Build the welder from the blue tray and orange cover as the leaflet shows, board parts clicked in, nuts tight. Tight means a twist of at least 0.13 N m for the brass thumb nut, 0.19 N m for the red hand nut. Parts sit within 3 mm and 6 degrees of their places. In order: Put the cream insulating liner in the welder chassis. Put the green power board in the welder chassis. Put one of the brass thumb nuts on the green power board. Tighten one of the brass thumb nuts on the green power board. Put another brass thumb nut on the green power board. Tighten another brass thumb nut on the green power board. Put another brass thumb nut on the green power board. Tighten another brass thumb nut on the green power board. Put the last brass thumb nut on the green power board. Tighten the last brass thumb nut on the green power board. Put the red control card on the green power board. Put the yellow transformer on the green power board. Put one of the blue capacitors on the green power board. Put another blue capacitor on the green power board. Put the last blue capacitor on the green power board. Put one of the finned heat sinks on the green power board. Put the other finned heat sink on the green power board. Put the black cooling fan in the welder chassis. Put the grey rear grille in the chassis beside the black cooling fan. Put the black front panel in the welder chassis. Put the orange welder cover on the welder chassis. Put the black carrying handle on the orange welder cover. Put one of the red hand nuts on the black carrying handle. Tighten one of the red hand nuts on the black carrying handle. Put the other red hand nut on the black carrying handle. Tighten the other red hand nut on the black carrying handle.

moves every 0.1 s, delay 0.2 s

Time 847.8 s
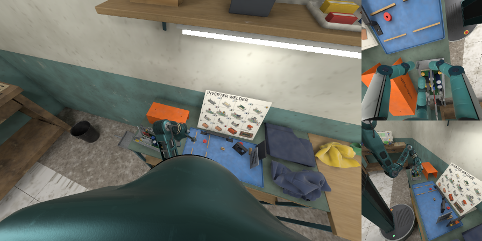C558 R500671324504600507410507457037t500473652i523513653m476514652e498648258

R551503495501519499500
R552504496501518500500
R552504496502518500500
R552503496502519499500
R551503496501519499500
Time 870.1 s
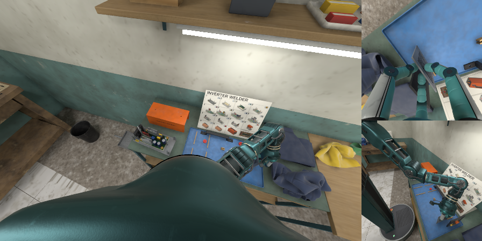C558 R615685300505600499473503596015t500483652i513508653m487508653e554622280

Rt500506499i499499499m506497499
Rt500501500m506497499
Rt500505497i490494495m508495495
Rt500517490i473485482m522487483
Rt500528481i463478467m534481467
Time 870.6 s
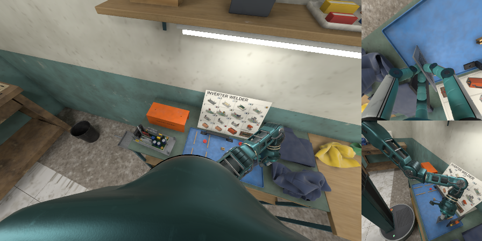C558 R615685300505600499473503596005t500490653i512507653m492505653e554622280

Rt500529478i460477460m536479462
Ri460477460
Rt500527480
hold
hold
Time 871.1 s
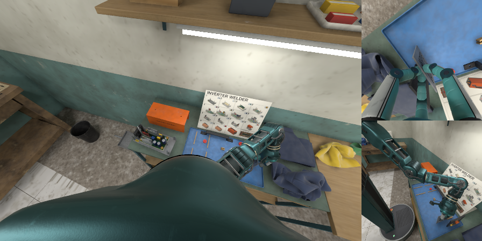C558 R615685300505600499474503596000t500494650i510505653m495503651e554622280

R494488501500497500500
R487478503500494501500
R474481507500489501500t500527479
R463488511499484501500i460477461
R458492513499482500500
R457493513499481500500
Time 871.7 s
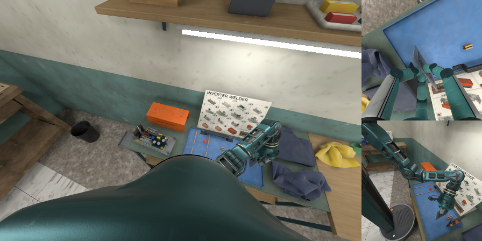C558 R609679301504600499465502594000t500494650i510506653m495503651e548627279

R458493512500481500500
R459493511501482499500
R459493511501482498500
R459493511501482498500
R459493512501482498500
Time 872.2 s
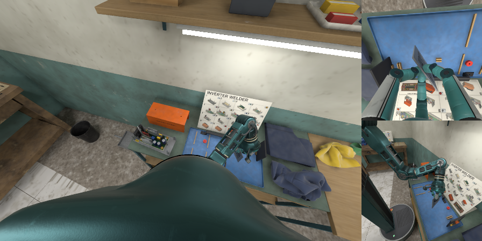C558 R584674308506600501432504573000t500495650i510506653m495503651e529639274

R459493512502483498500
R459492511502483499500
R460492511501482499500
R460493512501482499500
R459493512501482499500
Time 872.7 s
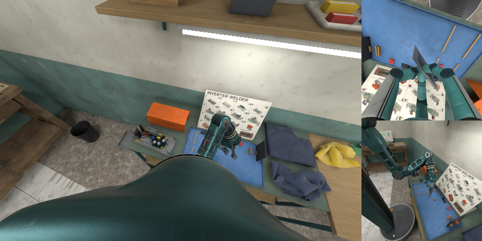C558 R561670315510599506412506546000t500495650i510506653m495503651e515645268

R459493512502482499500
R459493512502482500500
R459493512501481500500
R459493511500481500500
R459492511500482501500
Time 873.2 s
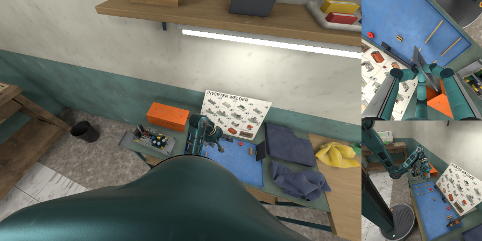C558 R538666321509599512401507513000t500495650i510506653m495503651e506647263

R459492512501482501500
R459493512501482500500
R459493512500482500500
R459492512499482501500
R460492512498482501500
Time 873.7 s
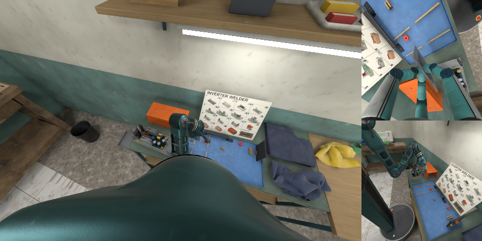C558 R515662327505599515403509478000t500495650i510506653m495503651e501647263

R460492513497482500500
R459493512497482500500
R459493512497482501500
R460492512496482500500
R461492512495482500500
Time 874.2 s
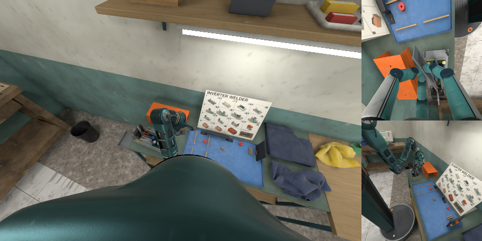C558 R492658334501599511416507446000t500495650i510506653m495503651e494645270

R461493512495483500500
R461493512495483499500
R460492512495482499500
R459492512497482500500
R459492512500482501500
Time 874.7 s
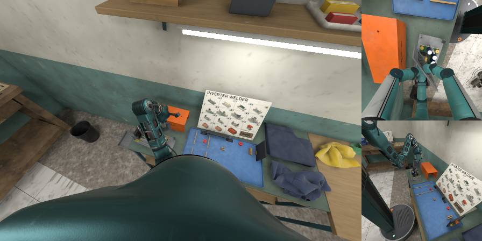C558 R470654340501600501439502421000t500495650i510506653m495503651e484640280

R459492511500482501500
R459492512500482501500
R459492512501482501500
R459492512501481501500
R459492512501481501500
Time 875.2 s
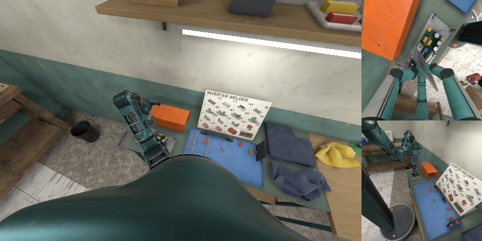C558 R447649346501600499470500405000t500495650i510506653m495503651e473632286

R459493512500482501500
R462497511500482501500
R467503510501483501500
R474518508501488501500
R481533506501493501500
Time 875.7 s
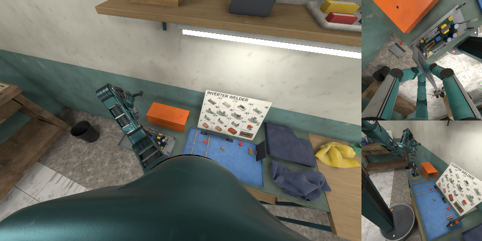C558 R427647352501600499502499400000t500495650i510506653m495503651e463624291

R490540503
R497539501
R501531500
R502522499500500501500
R501511500
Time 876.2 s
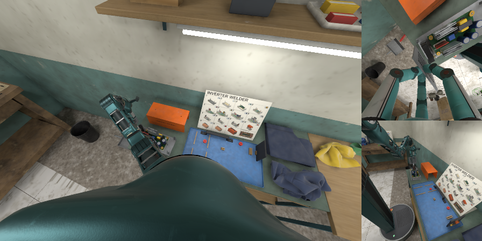C558 R418665354500600500514500401000t500495650i510506653m495503651e462624290

hold
hold
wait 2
R501501501499501499500
R501502502498501498500
R500503502497501497500
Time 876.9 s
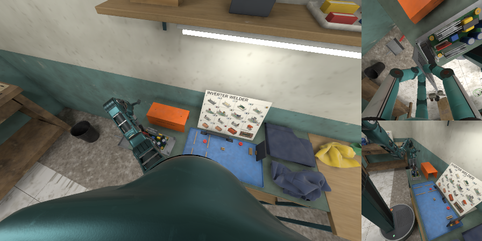C558 R418669354500600500515500401000t500495650i510506653m495503651e463626289

R500503502497501497500
hold
hold
hold
hold
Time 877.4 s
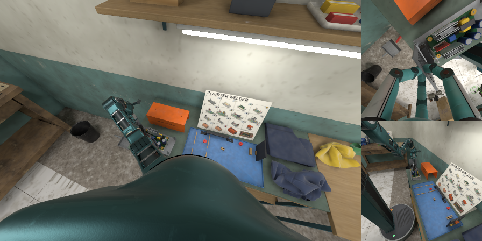C558 R418670355504600496513495401000t500495650i510506653m495503651e461623291

hold
hold
R500501500
R500503500499501501500
R501504500498501501500
R501504501499500500500
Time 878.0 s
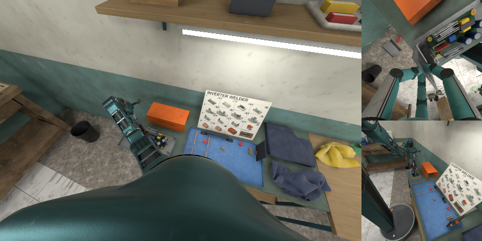C558 R418670355504600496513495401000t500495650i510506653m495503651e461623291

R500505501
R500505500
R500505499
R500505500
R500505500
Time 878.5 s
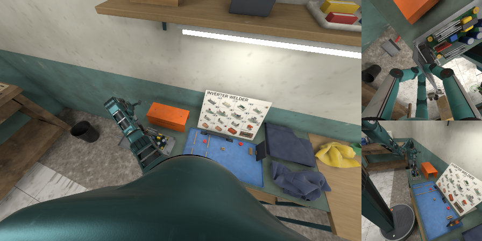C558 R418673355503600494512494401000t500495650i510506653m495503651e461622291

R500505500
R501505500
R500505500
R500505500
R500505500
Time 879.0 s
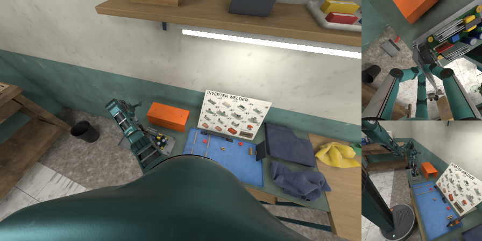C558 R418676355503600494512494401000t500495650i510506653m495503651e462623291

R500505500
R500505500
R500504500
R500504500
R500505500
